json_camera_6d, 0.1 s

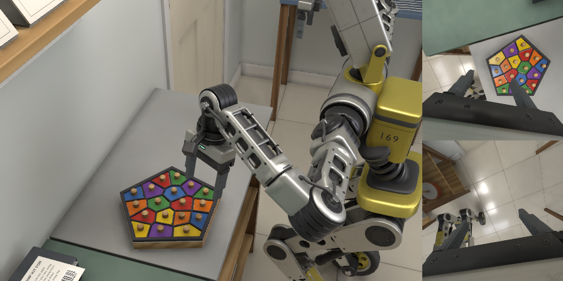R 347 -417 1661, 0 77 64, 44 -58 69, 110. L -17 96 1004, -15 84 52, -70 -46 55, 80. Base. Camera 901, 0 -77 -64
{"right": {"position": [0.347, -0.417, 1.661], "rotation": [-0.898, -0.282, 0.337, 0.440, -0.577, 0.688], "gripper": 0.110}, "left": {"position": [-0.017, 0.096, 1.004], "rotation": [-0.700, 0.282, -0.656, -0.698, -0.463, 0.546], "gripper": 0.080}, "base": [0.000, 0.000, 0.000]}

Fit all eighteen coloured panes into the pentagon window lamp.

{"done": true}
